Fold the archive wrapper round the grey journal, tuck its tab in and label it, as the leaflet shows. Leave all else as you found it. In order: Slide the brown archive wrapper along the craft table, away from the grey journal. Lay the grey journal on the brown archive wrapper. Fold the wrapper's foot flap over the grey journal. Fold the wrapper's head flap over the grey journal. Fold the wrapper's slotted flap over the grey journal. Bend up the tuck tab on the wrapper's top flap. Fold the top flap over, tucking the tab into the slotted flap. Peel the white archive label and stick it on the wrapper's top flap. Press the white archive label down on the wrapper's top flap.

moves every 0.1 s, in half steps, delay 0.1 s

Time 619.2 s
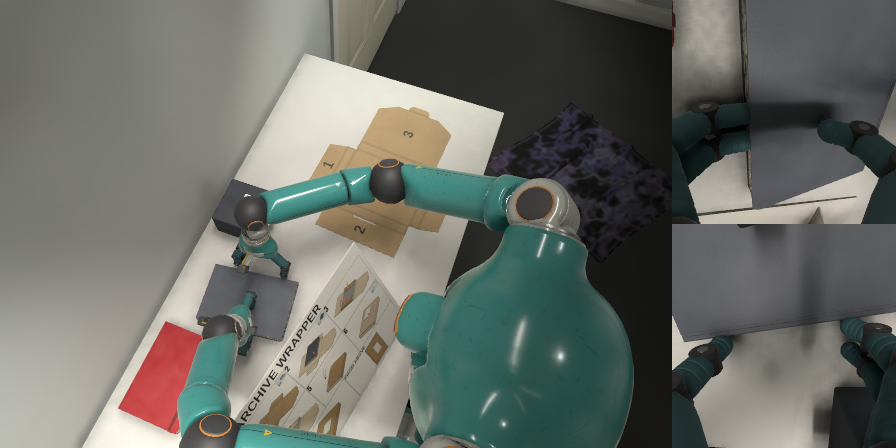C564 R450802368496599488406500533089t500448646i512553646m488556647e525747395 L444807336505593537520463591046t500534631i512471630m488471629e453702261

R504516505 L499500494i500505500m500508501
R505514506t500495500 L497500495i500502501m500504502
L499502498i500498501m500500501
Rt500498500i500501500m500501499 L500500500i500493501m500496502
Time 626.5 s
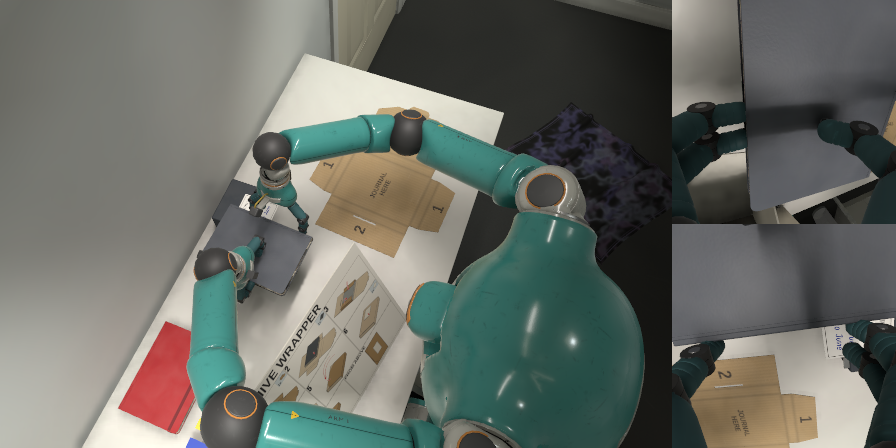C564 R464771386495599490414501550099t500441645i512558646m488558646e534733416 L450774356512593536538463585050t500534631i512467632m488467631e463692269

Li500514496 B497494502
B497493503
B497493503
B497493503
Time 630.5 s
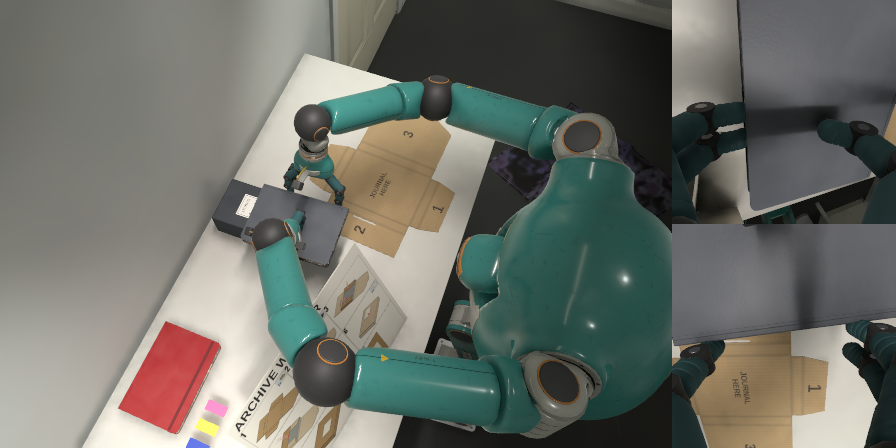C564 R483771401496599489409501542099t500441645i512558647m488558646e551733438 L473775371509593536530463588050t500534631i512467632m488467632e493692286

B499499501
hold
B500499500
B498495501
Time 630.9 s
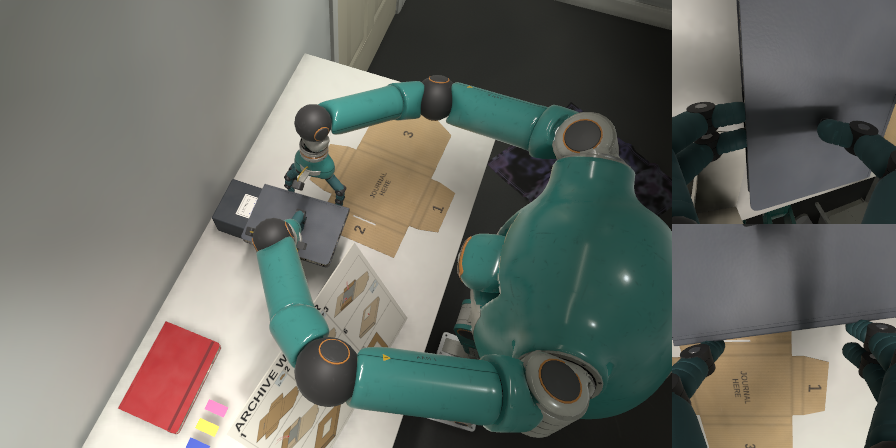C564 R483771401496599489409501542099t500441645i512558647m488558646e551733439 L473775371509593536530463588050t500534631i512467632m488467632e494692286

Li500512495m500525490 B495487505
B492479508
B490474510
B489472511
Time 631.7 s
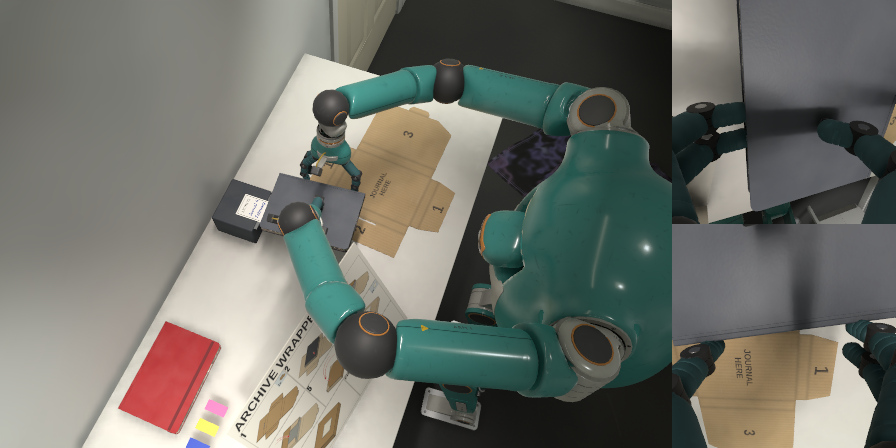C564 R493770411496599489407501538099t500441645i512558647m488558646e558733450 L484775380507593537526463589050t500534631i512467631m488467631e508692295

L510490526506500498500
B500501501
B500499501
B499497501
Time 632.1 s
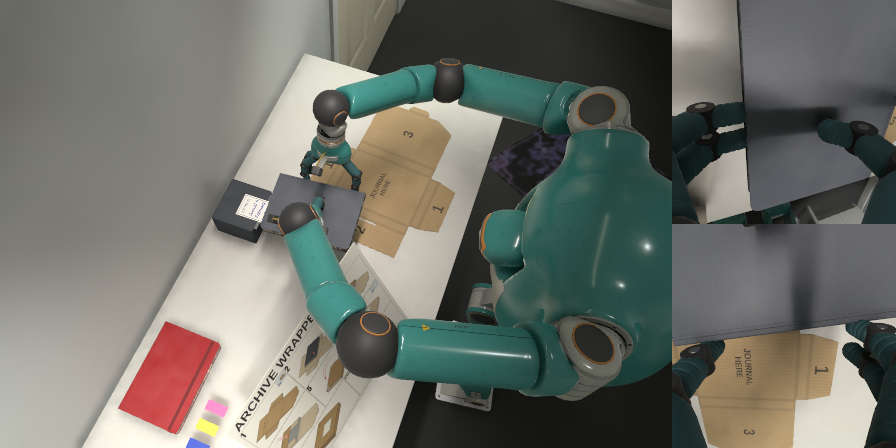C564 R492771410497599489407501537099t500441645i512558647m488558646e558734451 L484775379507593537525463589050t500534631i512467631m488467631e509692296

L515486531i500512497 B499497501
B498497501
Rt500503501i500495500 B498496501
B498495502
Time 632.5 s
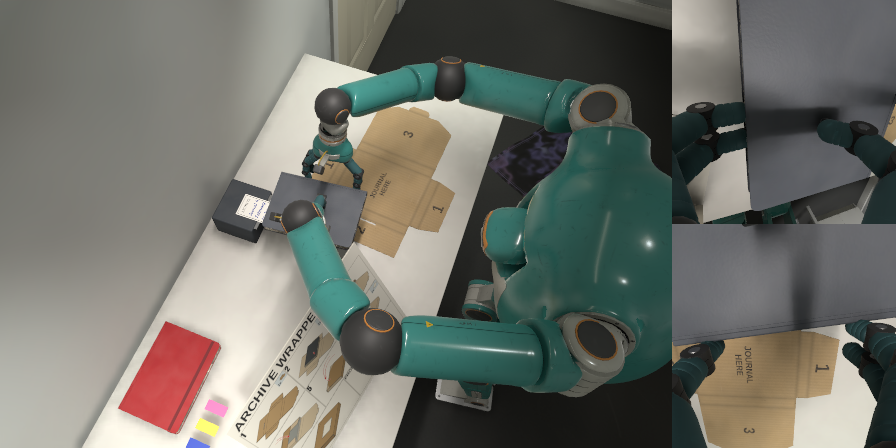C564 R493771411497599489407501537099t500441645i512557647m488558646e559733452 L485775380507593537525463589050t500534631i512467631m488467631e510692296

B498495502
B498495502
B498494502
B498494502
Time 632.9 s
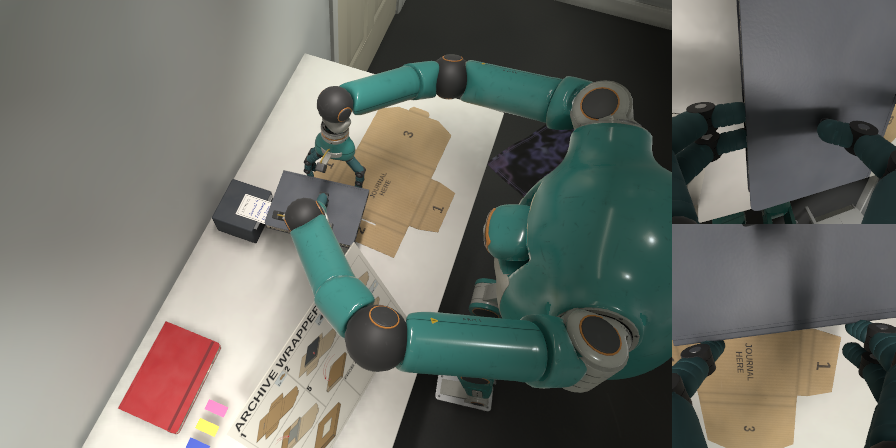C564 R494771412497599489407501536099t500441646i512557646m488558646e560733453 L486775381507593537525463589050t500534631i512467631m488467631e512692297

B497493503
B497493503
Li500511497 B497493503
Rt500503500 B497492503
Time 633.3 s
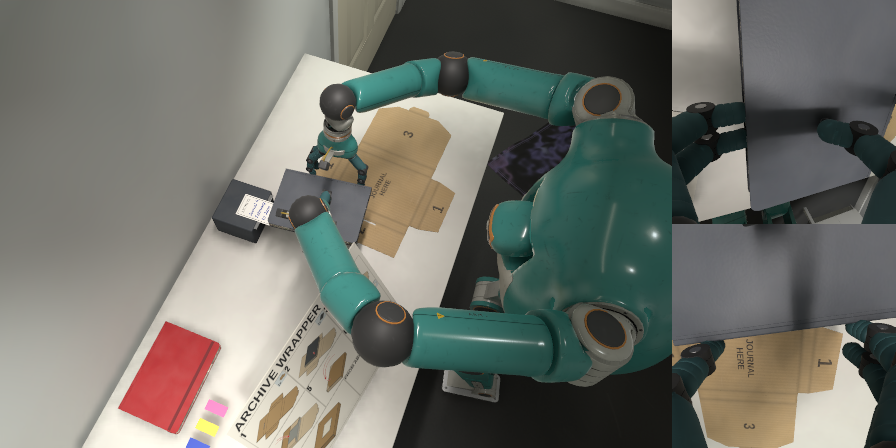C564 R496771414497599489407501536099t500441646i512557646m488558646e561733455 L488775383506593537524463590050t500534631i512467631m488467631e514692299

B497491503
Ri500495501 B497491503
B496491503
Li500511498 B496491504
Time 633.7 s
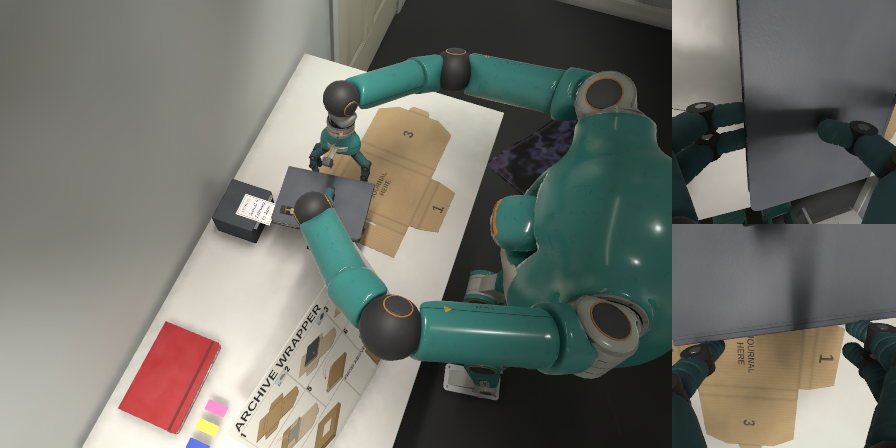C564 R498771416497599489406501535099t500441645i512557646m488558646e562733458 L490775385506593537523463590050t500534631i512467631m488467631e517692301

Ri500495501 B496491504
B496491504
B496490504
B496490504
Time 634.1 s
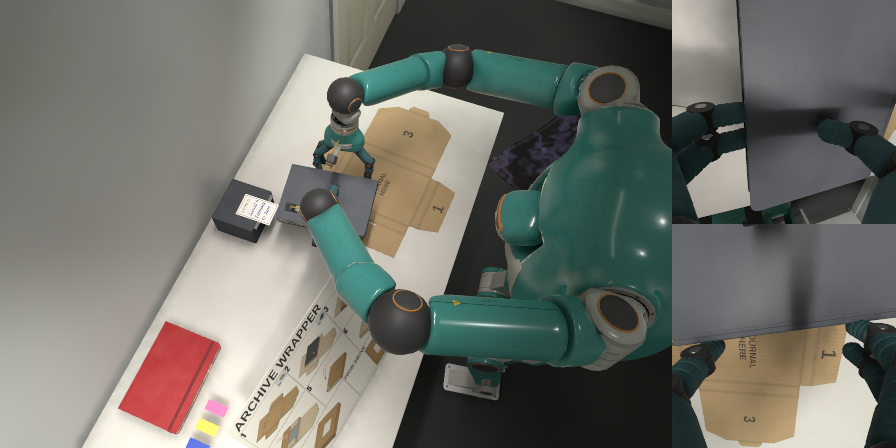C564 R500771418497599489406501534099t500441645i512558647m488558646e564733460 L492775387506593537522463590050t500534631i512467631m488467631e520692303

B496490503
B496490503
B496490504
B496490504
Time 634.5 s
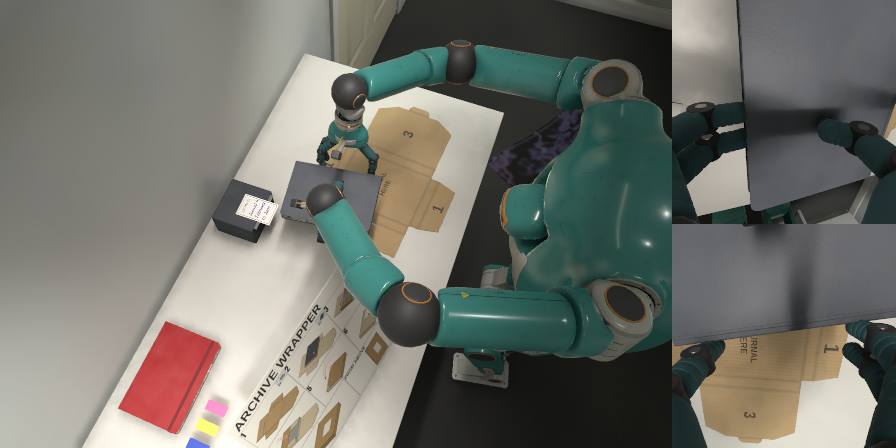C564 R502771420497599489405501533099t500441645i512558647m488558646e566733464 L495775389505593537521463590050t500534631i512467631m488467631e524692306

B496490504
B496490504
B496490504
B496490504
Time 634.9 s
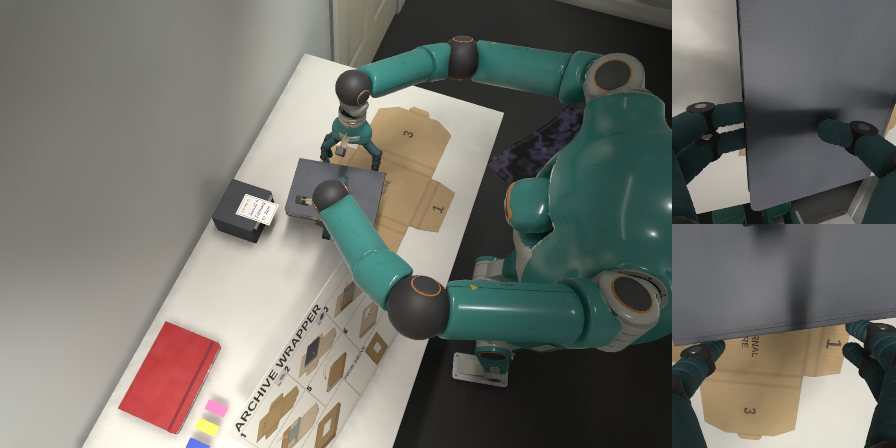C564 R504771423497599489405501531099t500441645i512558647m488558646e567733467 L497775391505593537520463591050t500534631i512467631m488467631e527692309

B496491504
B496491504
B497491503
B497491503
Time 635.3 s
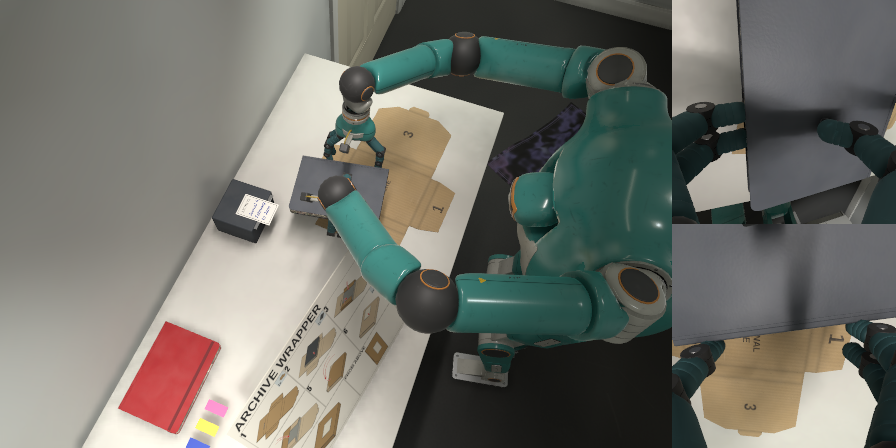C564 R506771425497599489405501530099t500441645i512558647m488558646e569733470 L500775393504593537519463591050t500534631i512467631m488467631e531692311

B497491503
B496492503
B496492503
B497492503
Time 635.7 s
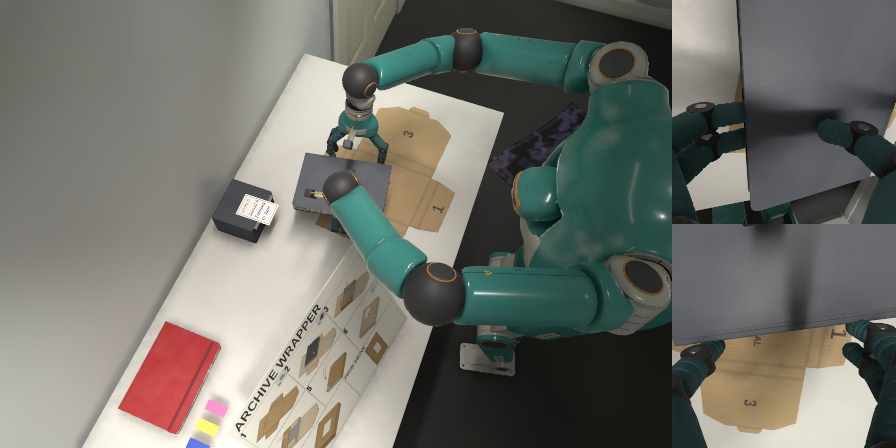C564 R508771427498599489404501529099t500441645i512558647m488558646e570733472 L502775395504593537518463591050t500534631i512467631m488467631e533692314

B498493503
B498494503
B497494503
Rt500502501 B497494502
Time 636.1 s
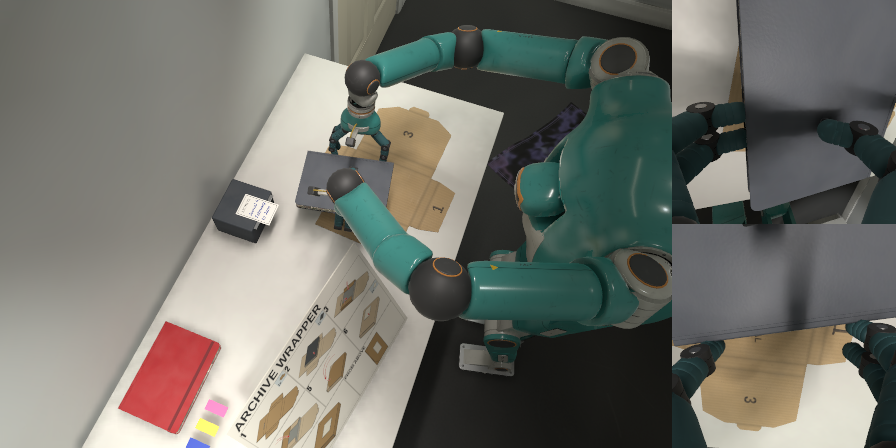C564 R509771429498599489404501528099t500441645i512558647m488558646e571733475 L503775397504593537517463591050t500534631i512467631m488467631e536692315

B498494502
B498495502
Lm500525489 B498496501
B499497501
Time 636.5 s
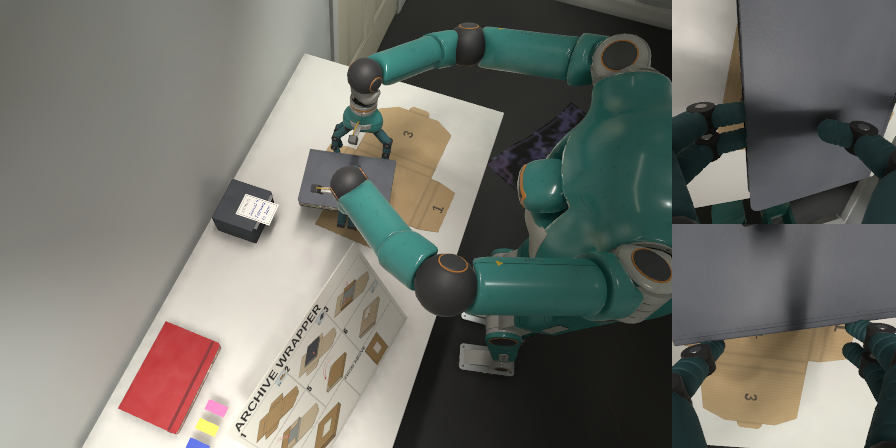C564 R510771430498599489404501528099t500441646i512557647m488558646e572733476 L505775398503593537517463591050t500534631i512467631m488467631e538692317

B499497501
B499497501
Rt500503500
B499499501
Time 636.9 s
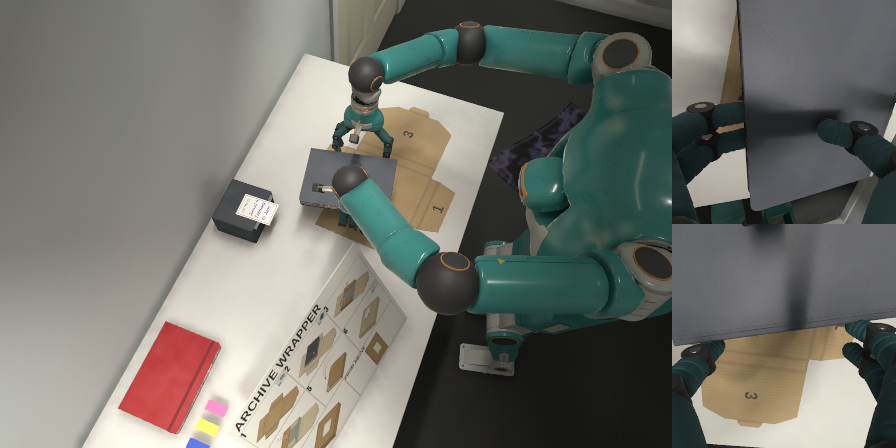C564 R511771431498599489404501528099t500441646i512557647m488558646e572733477 L505775399503593537517463591050t500534631i512467631m488467631e539692318

hold
B500499501
B498495502
B496491503
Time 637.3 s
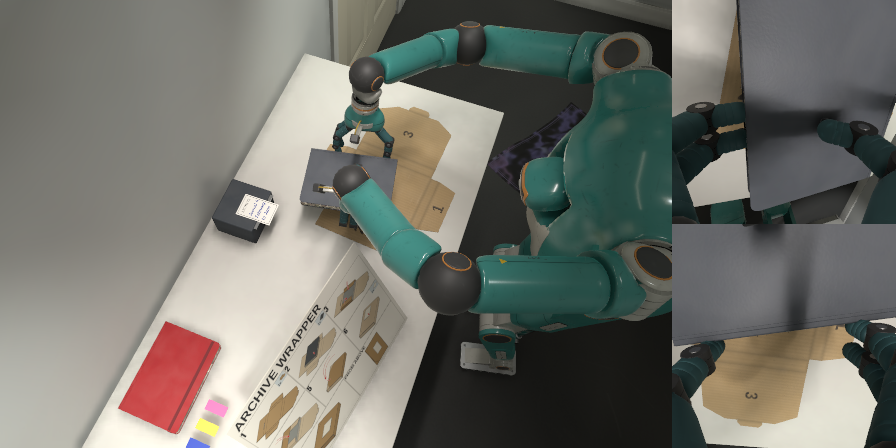C564 R511771430498599489404501527099t500441645i512557647m488558646e572733478 L506775399503593537516463591050t500534631i512467631m488467631e539692318

B496490503
hold
hold
Ri500496500
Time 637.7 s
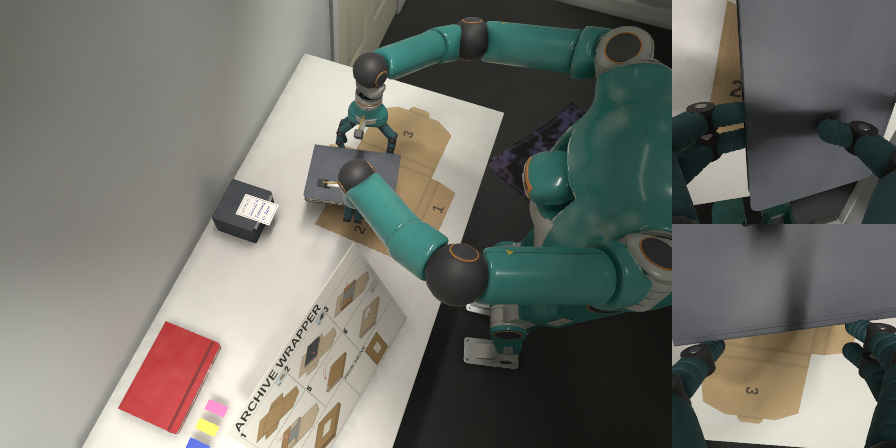C564 R513770433498599489404501527099t500441645i512557647m488558646e574733480 L508775402503593537516463592050t500534631i512467631m488467631e542692320

Li500510498
hold
hold
hold
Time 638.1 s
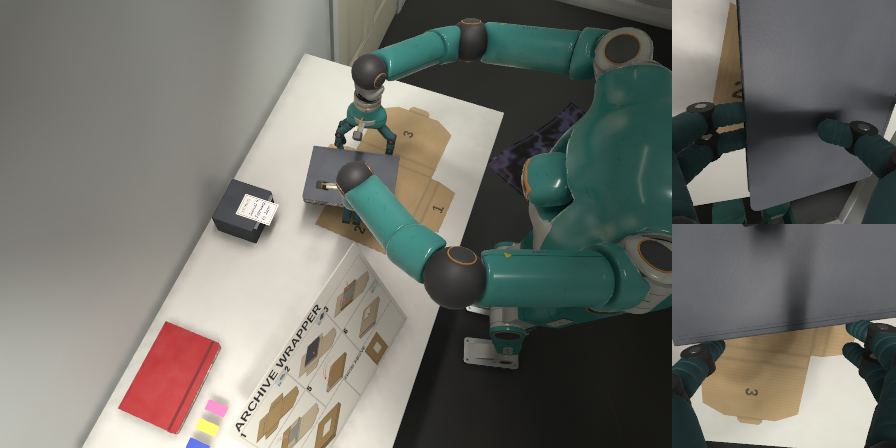C564 R513771433498599489404501527099t500441645i512558646m488558646e573733480 L507775401503593537516463592050t500534631i512467631m488467631e541692320

hold
hold
R515500483494506503500i500495501e508502513 L523492539506506499500
R536504494495512505500e522502537 L537496551506512499500
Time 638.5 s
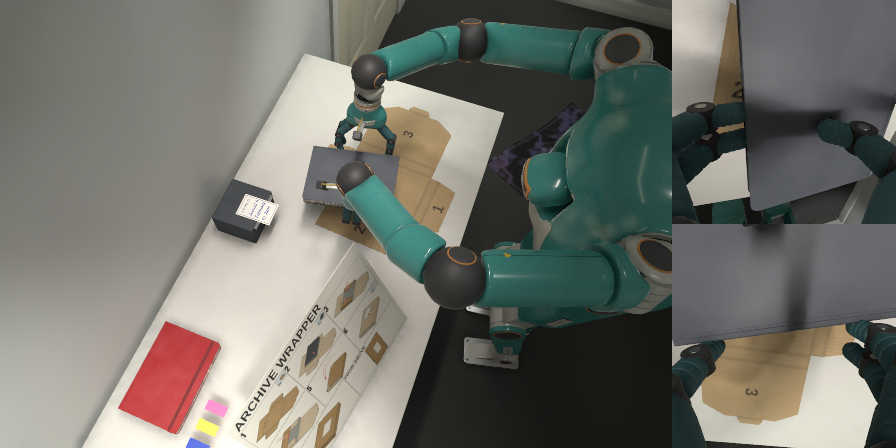C564 R513771433498599489404501527099t500442645i512558646m488558646e573733480 L507775401503593537516463591050t500534631i512467631m488467631e541692320

R553508501495518505500e534512547 L550500558504518499500
R562512506494522503500e540520548 L559504563504520499500
R558514505496520503500e539524540 L557508559506520499500
R547518502496518503500i500496501e534524531 L550514555506518499500
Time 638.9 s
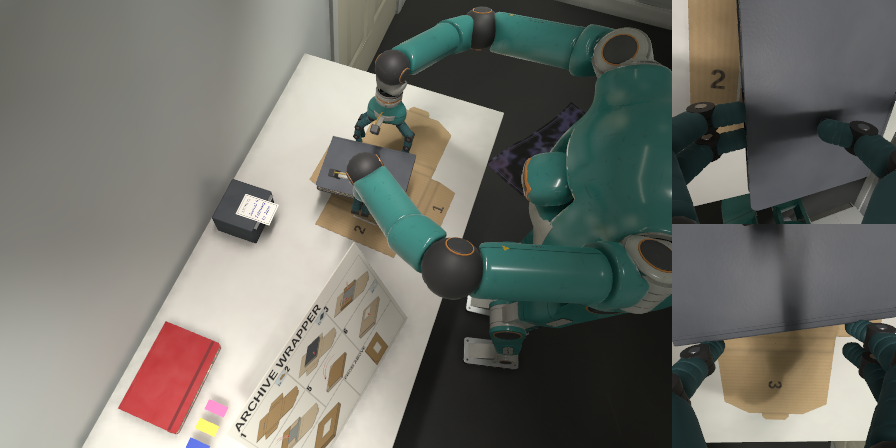C564 R525774438496599489408500540099t500441645i512557647m488558646e581735491 L516777408508593536528463589050t500534631i512467631m488467631e541693324

R532528495494514503500 L540524546506512499500
R521542490494510503500 L535538541506508497500
R514552487496508503500 L529550538504506497500i500510499
R510560486496508503500 L526556536504506499500
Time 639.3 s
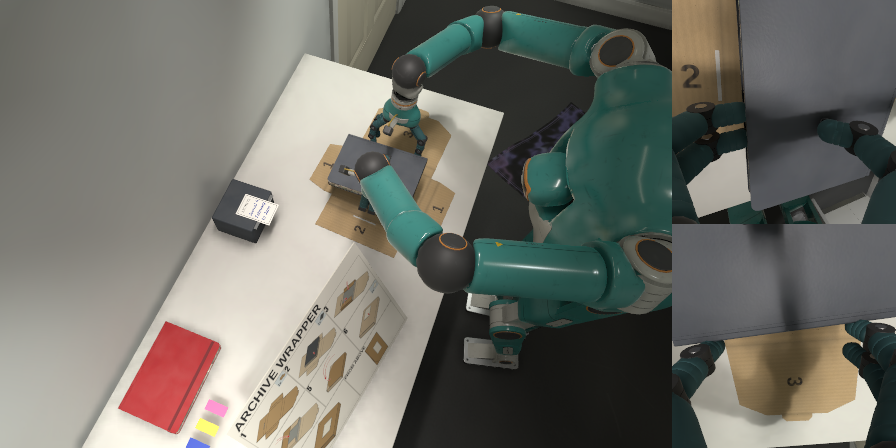C564 R533782441495599489412501547099t500441645i512557647m488558646e589741497 L521785412511593536536463586050t500534631i512467631m488467631e540697328

R504554485 L524550533506504499500
R501542484495504505500 L523538531506502497500
R497522482 L519518527i500510498
R495504481
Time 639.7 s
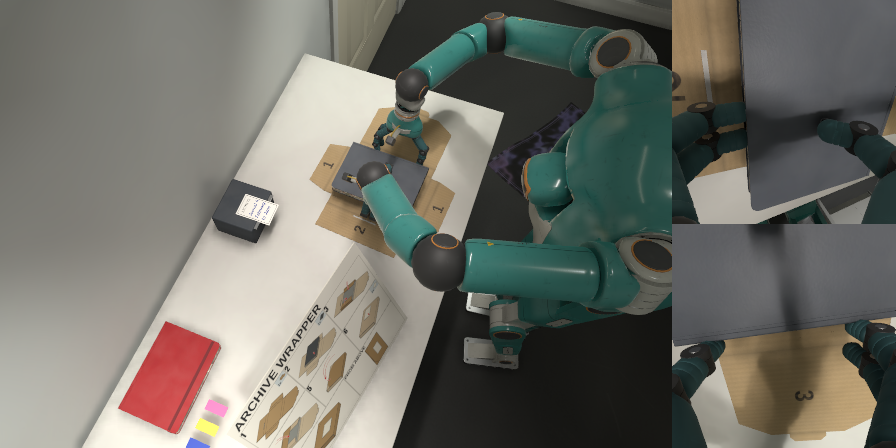C564 R536793443495599489413501550099t500442645i512557647m488558646e594747498 L523797413512593535538463585050t500534631i512467632m488467631e539705332

Rt500502501
hold
R493498481i500497500 L516494526i500509498
R495506485 L519502531
R498516490 L522512535504502499500
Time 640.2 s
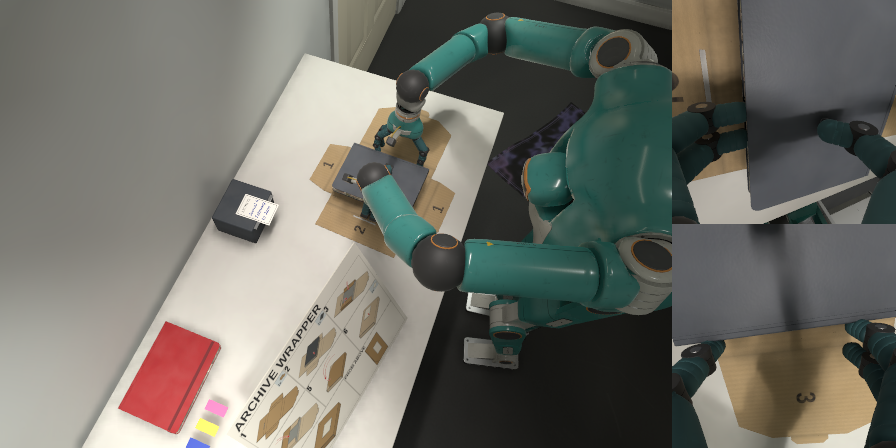C564 R536794443495599489414501550099t500442646i512557647m488558646e594747499 L523797413512593535538463585049t500534631i512468632m488467631e539706332

R500522490 L524518536
R500526490 L522520535
R495524485 L519520531506500497500
R493524481 L517518528
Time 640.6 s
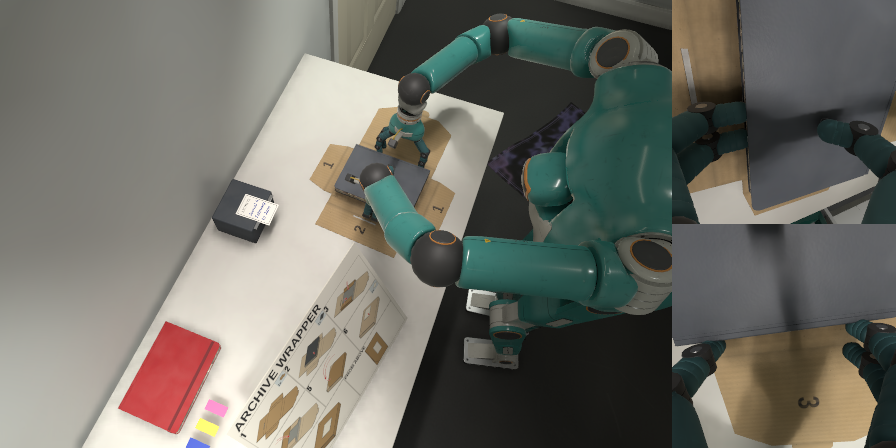C564 R538799445495599489414501550099t500442646i512558647m488558646e597749500 L525802416512593535539463584049t500534631i512468632m488467631e539709335

R492520479t500501500 L516514526
R492512479 L516508526i500508498
R492504479
L516496526
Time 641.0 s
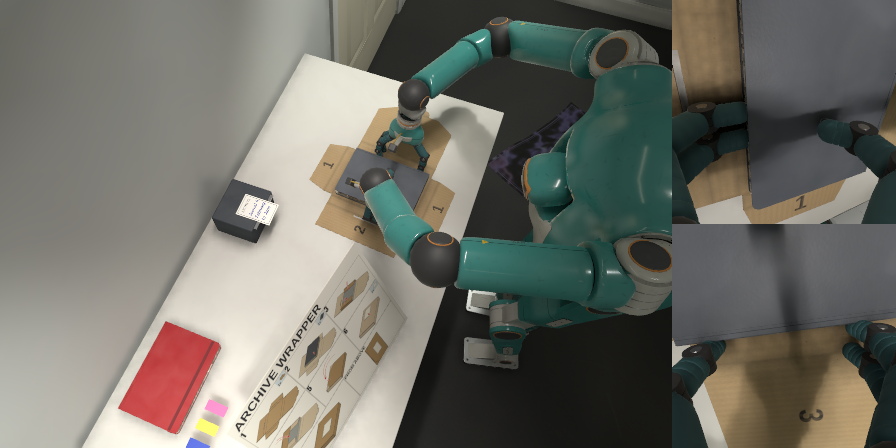C564 R538804445495599489414501550099t500442646i512557646m488558646e599751499 L525807416512593535539463584049t500534631i512468631m488467631e539713336

R492498479496502503500t500501499
hold
Lm500524490
R493496481 L514492524
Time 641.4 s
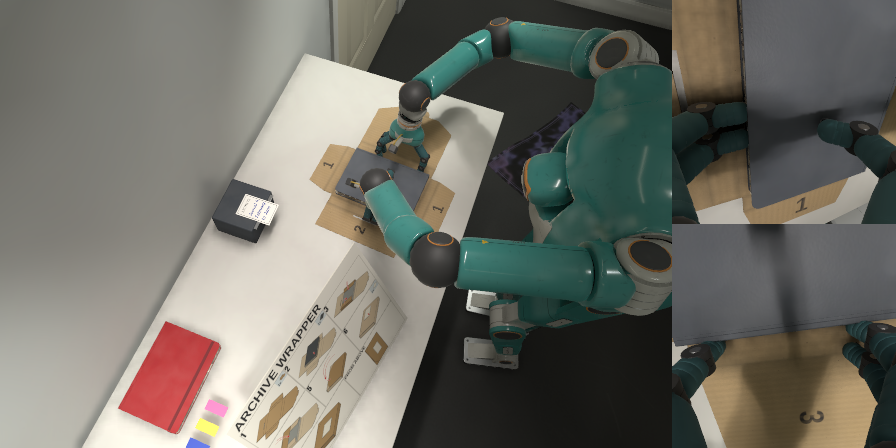C564 R538805445494599490414500550099t500442645i512558646m488558646e599752499 L525807416512593535539463584049t500534631i512468631m488467631e540713336

R496496488 L511492516i500507499
R500494498 L507492505
R503496508t500500501 L501494496
R508496513 L496496488i500501500m500518492
